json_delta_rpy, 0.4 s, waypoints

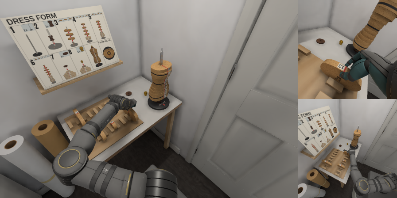R 510 -246 92, 34 -1 -94, -5 -100 0, 9, tips 12 24 105, 13 55 105, 5 37 62. Base. Camera -1 100 717, 52 -53 -67, -71 -71 0

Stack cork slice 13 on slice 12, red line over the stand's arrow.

{"arm": {"position": {"x": -0.1, "y": -0.2, "z": -4.8}, "rotation": {"roll": 0.0, "pitch": -0.1, "yaw": 0.0}, "grip": 0.00, "thumb": {"thumb_x": 1.0, "thumb_y": 10.4, "thumb_z": -2.7}, "index": {"index_x": 1.9, "index_y": -10.7, "index_z": -2.7}, "middle": {"middle_x": 0.0, "middle_y": 0.0, "middle_z": -3.0}}, "base": {"forward": 0.1, "left": 0.0, "turn_left": 0.0}}
